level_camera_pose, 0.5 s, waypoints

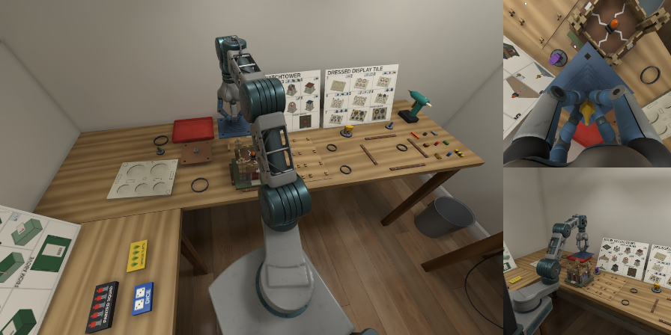R -76 494 702, 0 100 -1, -99 0 -17, 16, tips 0 -17 157, 18 0 156, 0 19 157, -18 0 157. Base. Camera 706, 0 76 65, 100 0 0
R481624425500600499401500483016t500500500i500500500m500500500r500500500 B500500500

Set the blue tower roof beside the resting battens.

R478651431500600500401500484001t500514493i481500490m500480489r521500489
